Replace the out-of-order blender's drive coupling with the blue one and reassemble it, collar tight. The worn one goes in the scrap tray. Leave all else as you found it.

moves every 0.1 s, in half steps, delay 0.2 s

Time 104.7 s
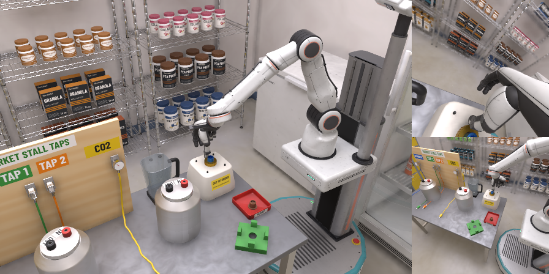C535 R497745583500600499465501594078t520520677i534619678m509620678r486557594l470555584e594618573

R542498471t499492500
R529498458t501492500
R515500452t503492500
R496500452t504494500
R480500456t506496501
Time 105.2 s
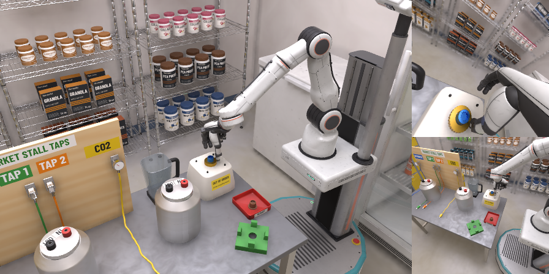C535 R506744575499600500465500594085t516513676i534619678m509620678r486557594l470555584e600617572

R465498467t507499501
R457498478t506502501
R452498496t505505500
R454500513t503506500
R462500530t501506500
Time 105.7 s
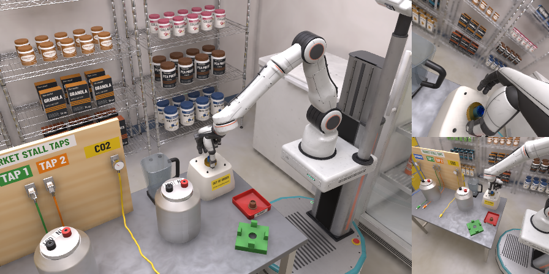C535 R497744568500600500465500594090t523508677i534619678m509620678r486557594l470555584e592620568

R474498542t499507500
R490498548t498507500
R507498548t497506500
R523498544t496504500
R537498536t493501500
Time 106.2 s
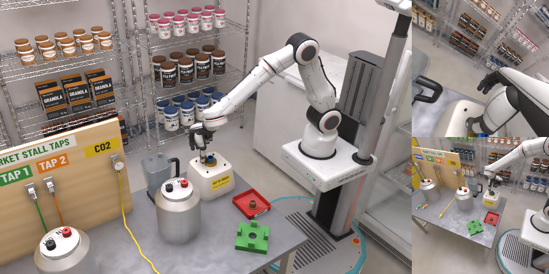C535 R491745578500600499465501594082t527516677i534619678m509620678r486557594l470555584e589621571

R548500521t493498500
R551500504t494496500
R548500487t496494500
R545500471t498492500
R529498458t500492500
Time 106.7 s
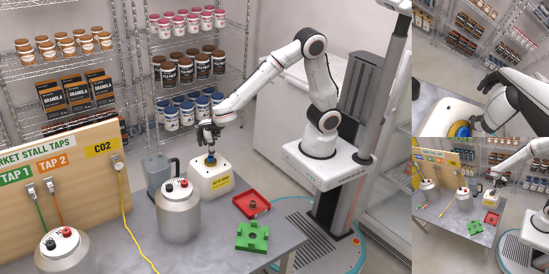C535 R502745582499600499465500594078t518519677i534619678m509620678r486557594l470555584e598617574

R514498451t503501500i500497500m500498500
R497500448t504509500i500491500m500492500
R484500446t506511500i500487500m500488500
R477498456t507511500i500488500m500488500
R477498470t509498500i500488500m500488500
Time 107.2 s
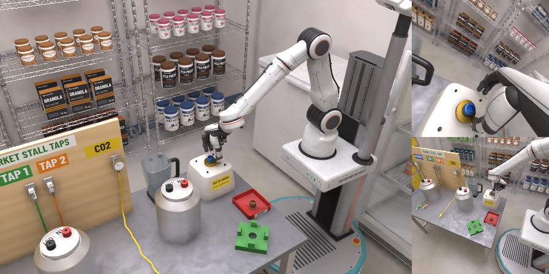C535 R505745570500600500464500593069t512521676i534611678m509612678r486557594l470555584e598617570

R482498481i500489500m500489500
R495498489t506501500i500499500m500498500
R503498492t503511500i499501500m500501500r500500499l500500499
R506498492t502525497i499494498m500494497r500500496l500501497
R504498493t503535493i498485496m500486495l501501496
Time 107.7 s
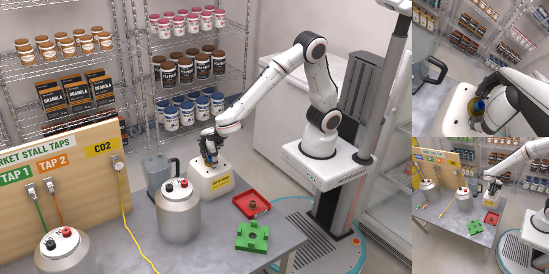C535 R502745564500600500465500594058t521522676i534600678m509602678r486557594l470555584e596619568

R503498494t503533492i499485496m500486495r500500496l501501496
Rt502532492i498485497m500486496r500500496l501501496
Rm499485496r500500496
Ri498484496r500501496l500501497
Rr500501496l500501497
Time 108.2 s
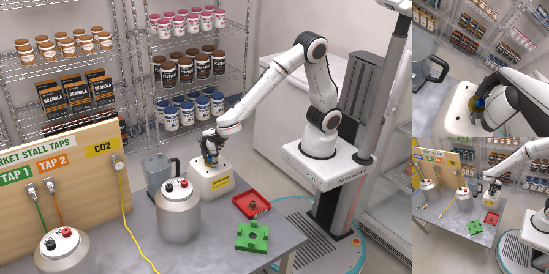C535 R503745563500600500465500594044t522531676i533596677m509597676r486557587l470557578e596619567

Rt503532492r500501496l500501497
hold
Ri498485496r499501497l500501497
hold
hold
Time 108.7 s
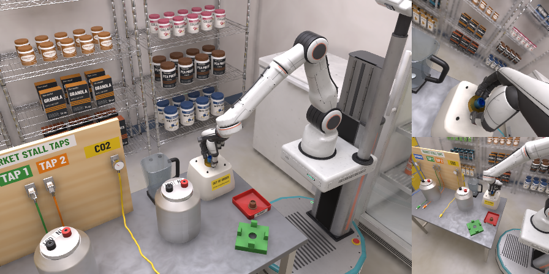C535 R503745563500600500465500594044t522531676i533596677m508597677r486558582l470558574e596619567

R501498501500508500500r500502499
R501498501500516500500
R501498501500524500500
R501498501499532499500r499502499
R501498501499536499500
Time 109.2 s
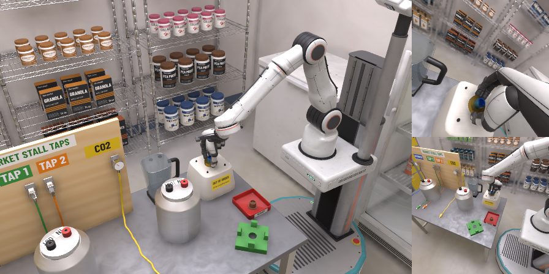C535 R503745563499600500475500597044t519531676i534595677m508597677r486560580l469559572e593620566

R503498503500536500500
R503500503500536500500t508531492i497485496
R503500503500534500500
R504500502500526500500
R504500502499518499500t511531492
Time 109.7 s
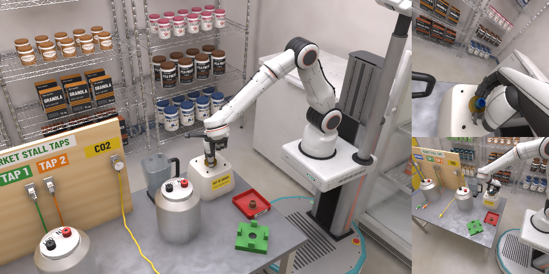C535 R502744563499600500507500600043t516532676i534595677m508597677r485561579l469559572e586624563

R504500502500514497500
R501498501501496501500
Rt512531492m500485494
hold
hold
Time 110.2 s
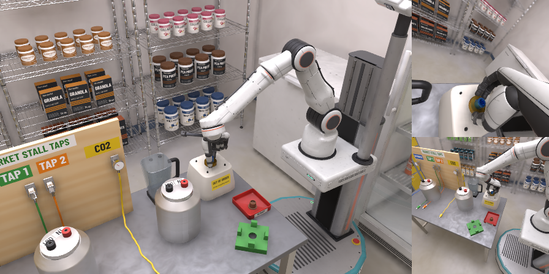C535 R503744563499600500511500599043t519532676i534595677m508597677r485561579l469559572e585624563

hold
R500498500501502499500t506519496i498490497m500491497
Rt501503500i500498500m500498500
R500498500501502499500t500499500i500501500m500501500
Rt500498500i500501500m500501500
R501498501t501498500i500502500m500501500
R501494501t501498500i500502500m500502500
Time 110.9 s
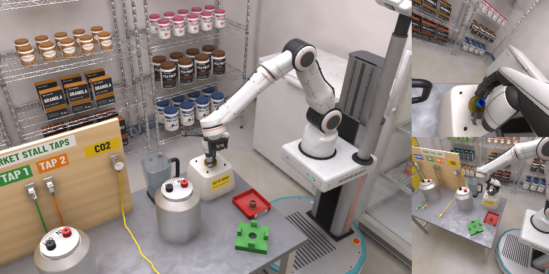C535 R502744563500600500511500599047t518530676i535597678m508599678r485561579l469559572e585625563

R503478500t501493500i499510500m500508500r500498503l501498503
R504458499500498500500t501498500i499506500m501504500r500498506l501498505
R510434488500488500500t502494500i499509500m501508500r500498505l500499504
R519424471500478500500t502491500i500510500m501510500r500498509l501498507
R532444447500470500500t501486500i500515500m500515500
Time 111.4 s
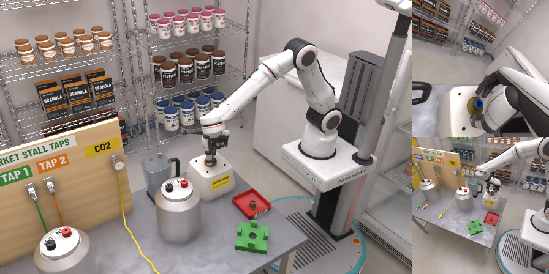C535 R503738562500600500510500600059t520525676i534605678m508605678r486559584l469557576e589622564

R541478430500468500500t500484500i500517500m500517500r500499507l501499506
R543502423501466499500t500483500i500518500m500518500
R540514429499464499500t500482500i500516500m500518500l500500502
R538520436499464499500t501487501i500517500m500517500r500500501
R537522440499466499500t501487500i500515500m500515500
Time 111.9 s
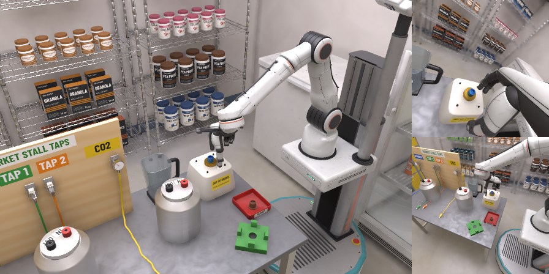C535 R512729546500600501480499598105t521503676i534630678m509630678r486557593l470555584e601618564

R535524441497466500500t500491499
R534522443497466500500
R534520446497466500500
R532520444499466499500t500499500
R532522444499466499500
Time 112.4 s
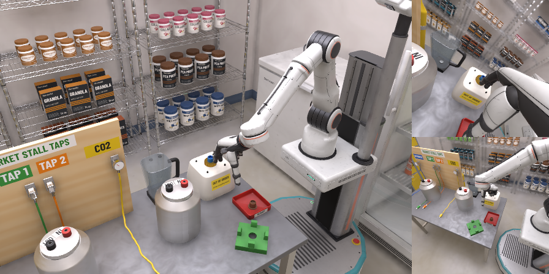C535 R521736529500600501449499586136t521486676i534647677m509647678r486557594l469555584e607616562

R534522446497466500500
R534522443497464500500
R532522444499466499500
R534524443499466499500
R537528440497466500500
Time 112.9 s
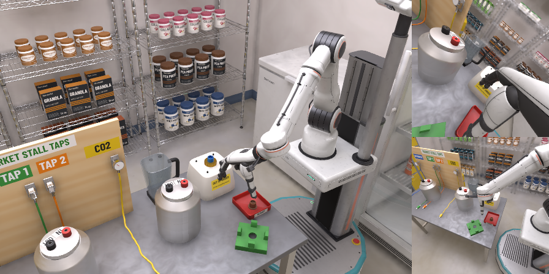C535 R530742512500600501424499565136t521485676i534647677m509647678r486557594l469555584e610616559

R538534436497464500500
R537540437499466499500
R534554440497468497500
R530564447496470498500
R519560468497478500500
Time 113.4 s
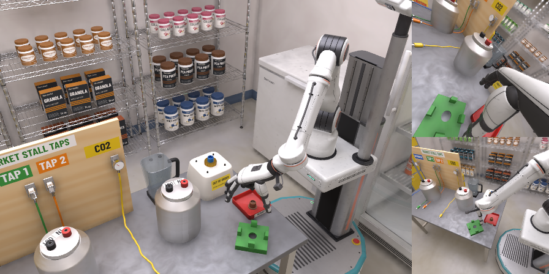C535 R540752495500600502407499537136t521485676i534647677m509647678r486557594l469555584e611618552

R510546488497486500500
R503526497
hold
hold
hold
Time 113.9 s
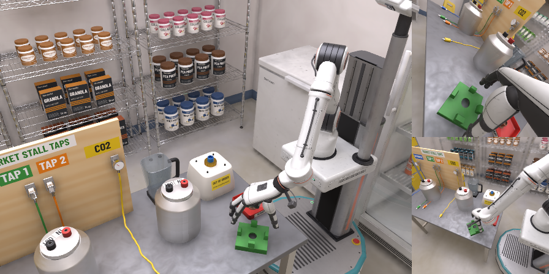C535 R544764488500600501402500522136t521485676i534647677m509647678r486557594l469555584e609621545

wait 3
R500498503
hold
hold
R501514507500498500500
R501528510
R501538510
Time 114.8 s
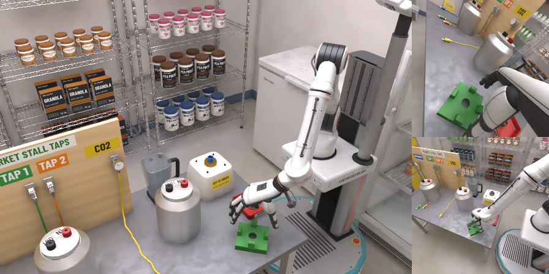C535 R544764488500600500403500522136t521485676i534647677m509647678r486557594l469555584e608622545

R501540504t500506501i500495501m500497500
R501538501t500511501i500489501m500492500
R500532500t500514501i500487501m500488500
R501518501t500512500i500489500m500488500
Rt500507500i500495500m500488500
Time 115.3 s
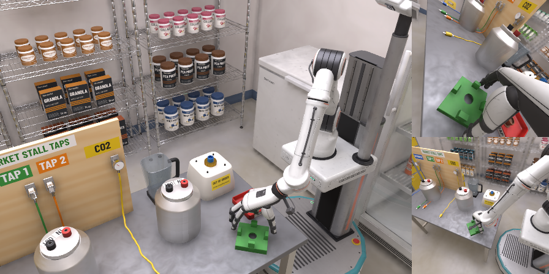C535 R544775490500600500402500522124t521494677i534638679m509642678r486557594l469555584e605626539

Rt500502500i500501500m500499500
R500498503t500510501i500498500m500498500r500500498l501500499
Rt500519502i499493501m500495500r500500496l501501496
Rt501523502i499489501m500490500r500500496
R500494503r500500496l501501496
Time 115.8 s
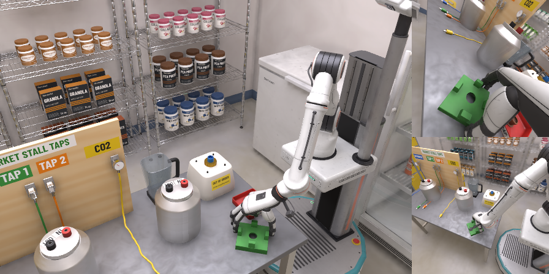C535 R544777490500600500402500522116t521498676i534635678m509636678r486557593l470555584e605626538

R500476503t501522501i499488501m500488500r500500496l501501497
R498452504500502500500r500501496l501501497
R493424515500508500500r500501496l500501497
R486408532500514500500
R478408552500518500500r500501496l500501497
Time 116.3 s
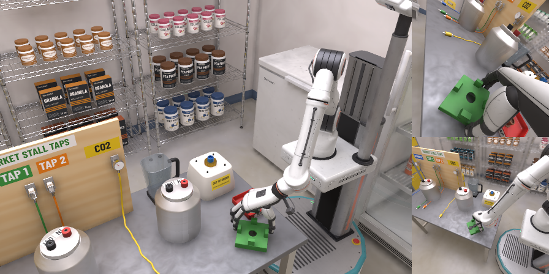C535 R544770490500600500403500523114t522499677i534635678m509635678r486558586l470557577e608622545

R469418569500522500500
R463434583500524500500r500501496l500501497
R461446590501526499500
R458452595501528499500r499502498
R457456594501528501500
